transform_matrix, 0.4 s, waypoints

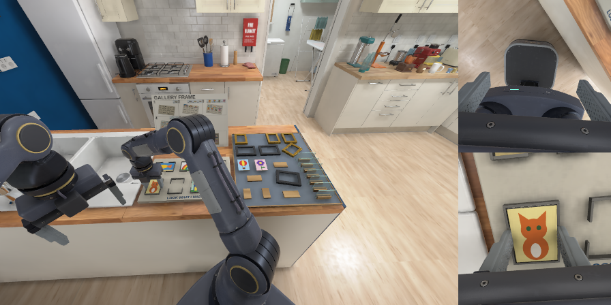R 575 -195 35, 2 0 -100, -73 -68 -2, 55. L 378 -5 281, 0 0 -100, 0 -100 0, 110. Base. Head -50 42. Camera 27 -64 645, 47 -57 -67, -77 -64 0
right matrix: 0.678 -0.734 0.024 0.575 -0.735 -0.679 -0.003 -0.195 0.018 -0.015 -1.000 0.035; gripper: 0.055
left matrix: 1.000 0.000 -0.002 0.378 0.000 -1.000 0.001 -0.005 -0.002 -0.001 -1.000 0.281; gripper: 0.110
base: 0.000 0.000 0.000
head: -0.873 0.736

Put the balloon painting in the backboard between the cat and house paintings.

right matrix: 0.679 -0.735 0.002 0.577 -0.735 -0.679 0.001 -0.195 0.000 -0.002 -1.000 0.032; gripper: 0.070
left matrix: 1.000 0.000 -0.001 0.378 0.000 -1.000 0.001 -0.005 -0.001 -0.001 -1.000 0.281
head: -0.872 0.736
